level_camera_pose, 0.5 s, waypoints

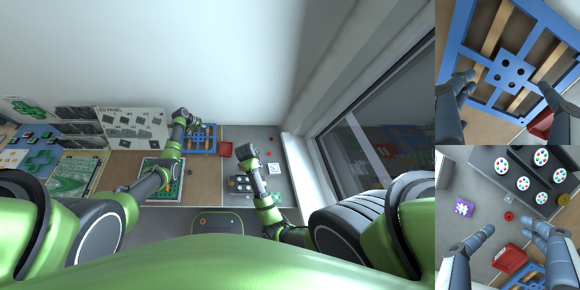R 169 800 329, -5 100 -3, -78 -5 -62, 43, tips 0 -30 145, 12 29 147, -12 30 147. L -139 838 565, 0 100 -1, 91 0 41, 106, tips 0 62 146, 12 -61 147, -12 -61 146. Base. Head 0 60. Camera 1756, 0 87 50, 100 0 0
R542700332495600497422495438043t500500500i500500500m500500500 L465709391500600499591500541106t500500500i500500500m500500500 B500500500 E500500

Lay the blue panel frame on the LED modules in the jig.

R542700332496600497422495438043t500501500i500501500 L465718390500600500592500540091t500493500i500508500m500510500
